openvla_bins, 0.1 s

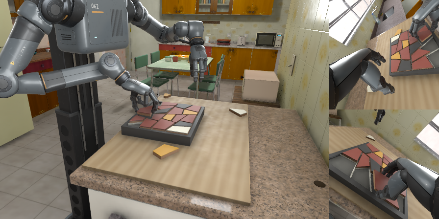R -77 -4 935, 13 90 42, 97 -2 -25, 52, tips 17 11 124, 26 79 125, 6 81 125, -14 43 57. L 136 -150 1044, -1 93 37, -15 -36 92, 80, tips 16 1 124, 28 -95 125, 6 -95 125, -13 -40 66. Base. Camera 414, 2 -93 -36

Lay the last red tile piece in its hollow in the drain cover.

128 129 129 128 128 128 100 128 128 128 128 128 128 128 128 128 128 128 128 128 128 128 128 128 128 211 128 128 128 128 128 128 128 128 128 128 128 128 128 128 128
